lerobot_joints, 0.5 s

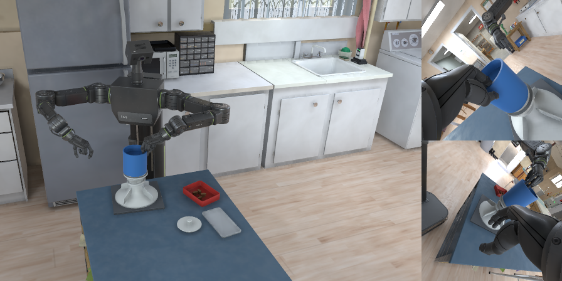R joints 97 48 -97 91 127 -70 -64, 505 -149 203, 0 0 -100, -17 98 0, 44, tips 13 11 105, 20 68 105, 6 68 105, -8 33 56, -18 33 50. L joints 91 68 -87 112 116 -42 -31, 502 165 251, 16 -28 -95, -41 85 -32, 0, tips 13 -34 103, 20 -43 106, 5 -44 104, -9 -36 47, -18 -35 43. Torso joints 763. Base. Camera 2196 638 1202, -89 -9 -45, -12 99 4
{"right_j1.pos": 97.0, "right_j2.pos": 47.8, "right_j3.pos": -96.9, "right_j4.pos": 90.5, "right_j5.pos": 127.4, "right_j6.pos": -69.6, "right_j7.pos": -64.2, "right_grip.pos": 55, "right_thumb_x.pos": 12.6, "right_thumb_y.pos": 11.1, "right_thumb_z.pos": 104.7, "right_index_x.pos": 19.8, "right_index_y.pos": 67.5, "right_index_z.pos": 105.1, "right_middle_x.pos": 5.8, "right_middle_y.pos": 68.0, "right_middle_z.pos": 105.4, "right_ring_x.pos": -8.4, "right_ring_y.pos": 33.4, "right_ring_z.pos": 55.7, "right_little_x.pos": -18.0, "right_little_y.pos": 32.8, "right_little_z.pos": 49.8, "left_j1.pos": 90.9, "left_j2.pos": 67.8, "left_j3.pos": -86.6, "left_j4.pos": 111.8, "left_j5.pos": 115.7, "left_j6.pos": -41.8, "left_j7.pos": -30.8, "left_grip.pos": 0, "left_thumb_x.pos": 13.3, "left_thumb_y.pos": -34.0, "left_thumb_z.pos": 103.5, "left_index_x.pos": 19.9, "left_index_y.pos": -42.9, "left_index_z.pos": 105.6, "left_middle_x.pos": 5.3, "left_middle_y.pos": -44.2, "left_middle_z.pos": 104.0, "left_ring_x.pos": -8.6, "left_ring_y.pos": -36.2, "left_ring_z.pos": 47.2, "left_little_x.pos": -18.3, "left_little_y.pos": -35.0, "left_little_z.pos": 42.6, "t1.pos": 763.4, "forward.pos": 0.0, "left.pos": 0.0, "turn_left.pos": 0.0}

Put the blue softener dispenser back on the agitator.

{"right_j1.pos": 96.9, "right_j2.pos": 47.5, "right_j3.pos": -96.9, "right_j4.pos": 90.0, "right_j5.pos": 127.5, "right_j6.pos": -69.8, "right_j7.pos": -64.4, "right_grip.pos": 54, "right_thumb_x.pos": 12.6, "right_thumb_y.pos": 11.5, "right_thumb_z.pos": 104.6, "right_index_x.pos": 19.8, "right_index_y.pos": 67.6, "right_index_z.pos": 105.1, "right_middle_x.pos": 5.8, "right_middle_y.pos": 68.0, "right_middle_z.pos": 105.4, "right_ring_x.pos": -8.4, "right_ring_y.pos": 33.3, "right_ring_z.pos": 55.7, "right_little_x.pos": -17.9, "right_little_y.pos": 32.9, "right_little_z.pos": 49.5, "left_j1.pos": 91.4, "left_j2.pos": 67.8, "left_j3.pos": -88.4, "left_j4.pos": 112.0, "left_j5.pos": 115.1, "left_j6.pos": -40.8, "left_j7.pos": -31.1, "left_grip.pos": 1, "left_thumb_x.pos": 22.6, "left_thumb_y.pos": -73.6, "left_thumb_z.pos": 74.2, "left_index_x.pos": 12.9, "left_index_y.pos": -18.4, "left_index_z.pos": 91.2, "left_middle_x.pos": 3.4, "left_middle_y.pos": -21.9, "left_middle_z.pos": 86.9, "left_ring_x.pos": -8.9, "left_ring_y.pos": -35.6, "left_ring_z.pos": 47.1, "left_little_x.pos": -18.0, "left_little_y.pos": -35.0, "left_little_z.pos": 42.5, "t1.pos": 763.0, "forward.pos": -0.1, "left.pos": -0.2, "turn_left.pos": 0.0}
